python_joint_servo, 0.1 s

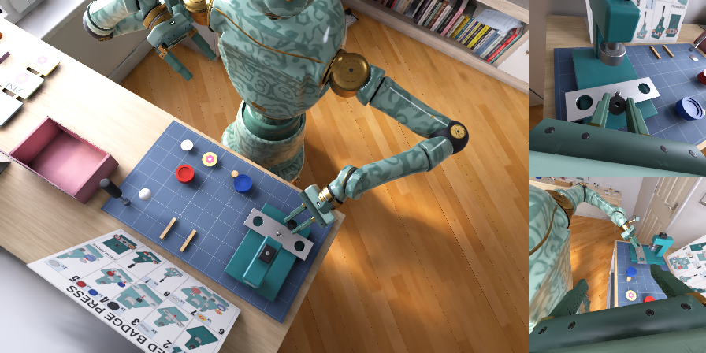R joints 82 51 -20 141 -89 85 -39, 335 -95 1140, 11 87 -48, 93 8 36, 110. L joints 79 90 -74 131 -125 38 15, 516 307 919, 70 -38 -61, -47 -88 1, 28. Torso joints 211. Base. Camera 760 278 1815, -34 -11 -93, -49 87 8
right.servo_j([1.426, 0.898, -0.349, 2.459, -1.561, 1.484, -0.687])
right.gripper.move(0.110)
left.servo_j([1.372, 1.569, -1.285, 2.285, -2.179, 0.657, 0.269])
left.gripper.move(0.028)
torso.move(0.211)
base.move(0.000, 0.000, 0.000)

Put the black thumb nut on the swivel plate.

right.servo_j([1.425, 0.898, -0.349, 2.459, -1.561, 1.484, -0.688])
left.servo_j([1.374, 1.542, -1.280, 2.277, -2.226, 0.680, 0.301])
left.gripper.move(0.000)
